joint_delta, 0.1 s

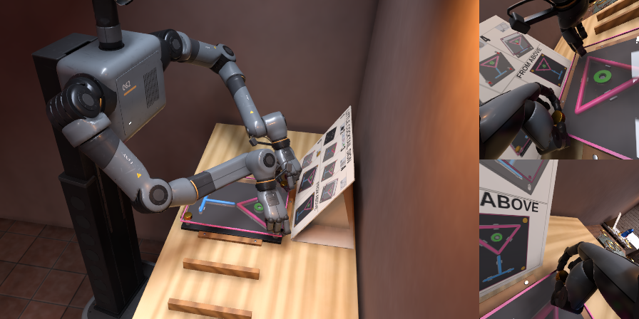R joints 37 7 -60 74 1 -100 112, 558 0 37, 1 2 -100, 64 -77 -1, 8, tips 17 30 107, 26 65 109, 6 44 65, -13 41 57. L joints 20 65 -53 112 43 -37 21, 518 212 36, -1 0 -100, -82 58 1, 10, tips 20 -27 107, 25 -63 108, 6 -44 64, -13 -41 57. Torso joints 784. Base. Camera 797 -938 1006, -29 75 -59, 93 37 1

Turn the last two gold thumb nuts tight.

R502480513476499469533501t500499500i500501500m500500502r500499502 L541522462491569530435499t498500500i500499500m500500501r500501502 B500500499
